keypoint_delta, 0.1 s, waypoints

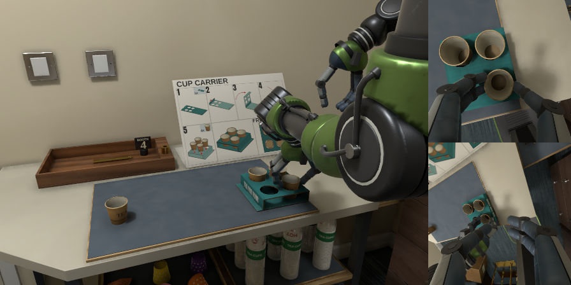R 305 193 774, -20 98 1, 98 20 1, 26, tips 0 -22 146, 12 21 146, -12 21 146. L 194 375 704, -2 92 38, 100 3 -1, 41, tips 0 30 145, 12 -29 147, -12 -29 146. Base. Camera 1257, -1 36 93, 100 2 0

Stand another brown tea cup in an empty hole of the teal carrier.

R500500500t500500500i500500500m500500500 L500498500504501500495501500t500502500i500499500m500498500 B500500500
